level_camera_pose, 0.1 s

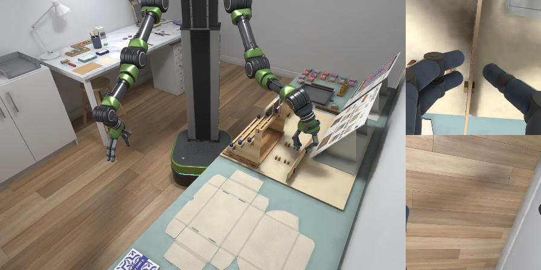R -432 873 1006, -5 98 -18, -32 -19 -93, 126, tips 0 -75 146, 12 74 147, -12 74 147. L 435 808 938, 0 100 0, 81 0 -58, 18, tips 0 18 145, 12 -17 147, -12 -17 147. Base. Camera 914, -2 61 79, 100 3 0
R392718501495598482468481407126t500500500i500500500m500500500 L609702484500600500581500442018t500500500i500500500m500500500 B500500500

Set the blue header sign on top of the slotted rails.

R392718502495598482468481407126 Lt500500501
